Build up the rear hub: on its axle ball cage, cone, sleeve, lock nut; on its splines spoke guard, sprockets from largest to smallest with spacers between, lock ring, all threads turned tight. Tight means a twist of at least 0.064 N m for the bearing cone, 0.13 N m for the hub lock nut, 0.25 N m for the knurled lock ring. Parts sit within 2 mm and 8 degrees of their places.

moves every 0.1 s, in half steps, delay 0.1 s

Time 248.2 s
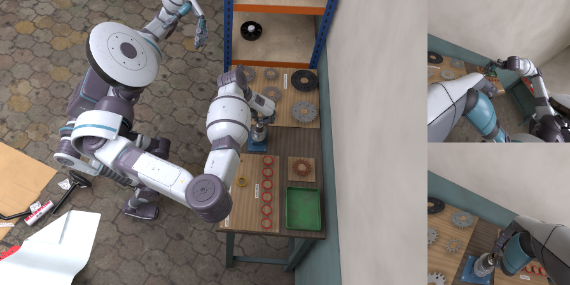C562 R537841459499600501592501460002t521542652i534566654m509563652e490778353 L461797530448532421415480548119t521514652i530370654m506370654e428878623

R504496504496596500500e528434606
R504494504498598502500e518434601
R504494504498598502500e511436598
R504494502498590502500e504444585
R504494502498556500500
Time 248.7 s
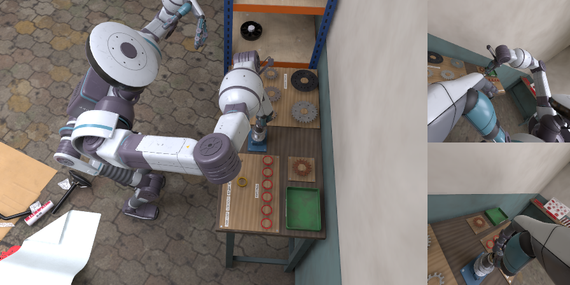C562 R537841459500600501521501402003t520542652i533567654m508565652e496760381 L461797530448532421415480548119t521514652i530370654m506370654e428878623

hold
hold
hold
Rt504519494i498490496m499492496
R504496500500500500500t501505499i499497499m500497499
Rt500499500i500501500m501500500
